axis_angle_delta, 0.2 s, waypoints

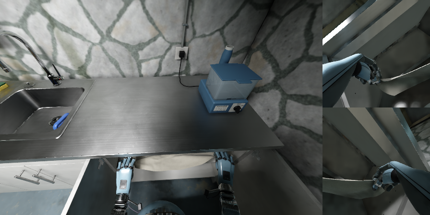R 378 -356 691, 66 -18 -73, 71 -19 68, 0, tips 17 81 123, 25 93 126, 6 93 127, -11 91 122, -28 93 106. L 376 156 664, 70 -5 -72, -71 5 -70, 0, tips 15 -80 126, 25 -91 128, 6 -93 127, -11 -90 122, -27 -93 106. Camera 115 -4 1399, 70 -4 -71, -5 -100 0

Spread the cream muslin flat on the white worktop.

right position: -2.7 0.6 2.1; rotation: 0.24 -0.01 -0.97 2.1; thumb: 0.0 0.7 -0.2; index: -0.1 -0.4 -0.1; middle: 0.0 -0.3 0.0; ring: 0.0 0.0 0.0; little: 0.0 0.0 0.0
left position: -2.6 1.2 3.4; rotation: 0.02 0.37 0.93 2.7; thumb: 0.2 -0.7 -0.3; index: -0.1 0.5 -0.2; middle: 0.0 0.2 -0.1; ring: 0.0 0.0 0.0
